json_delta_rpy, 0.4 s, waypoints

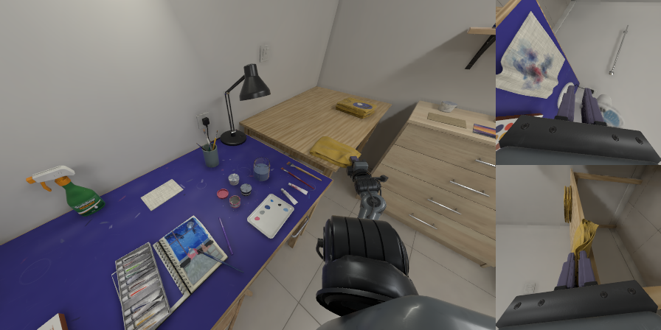R -121 -844 24, 5 -99 -13, -23 12 -97, 9. L 543 321 176, 89 20 -41, 40 9 91, 18. Base. Head -72 42. Camera 186 -79 559, 23 -71 -67, -95 -31 0

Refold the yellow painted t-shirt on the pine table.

{"right": {"position": {"x": 5.8, "y": -4.1, "z": 47.1}, "rotation": {"roll": 13.1, "pitch": 24.5, "yaw": 2.7}, "grip": 0.05}, "left": {"position": {"x": 0.1, "y": 0.0, "z": 0.0}}, "base": {"forward": 0.0, "left": 0.1, "turn_left": 0.0}, "head": {"pan": 0.1, "tilt": 0.0}}
